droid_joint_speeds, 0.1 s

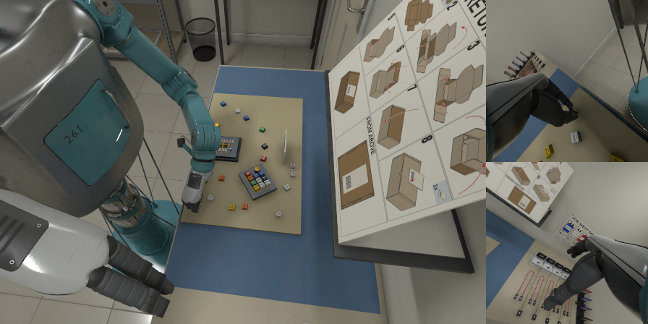R joints 126 54 -80 97 -92 97 -137, 472 -288 529, 0 0 -100, 100 0 0, 96, tips 15 -12 123, 21 106 124, 4 106 125. L joints 28 18 -49 101 54 -73 -39, 353 0 39, 1 0 -100, 0 100 0, 2, tips 15 -33 124, 16 -57 126, 6 -44 70. Torso joints 404. Base. Camera 628 -307 818, -20 52 -83, 95 32 -3

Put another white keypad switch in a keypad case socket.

[-0.01, 0.02, 0.00, 0.01, 0.00, -0.01, -0.01, 0.00, 0.000, 0.000, 0.000, 0.000, 0.000, 0.000, 0.000, 0.000, 0.000, -0.43, 0.66, 0.50, 0.63, 0.21, -0.04, 0.01, 1.00, 0.000, 0.000, 0.000, 0.000, 0.000, 0.000, 0.000, -0.001, -0.013, 0.003, 0.000, 0.000, 0.00]
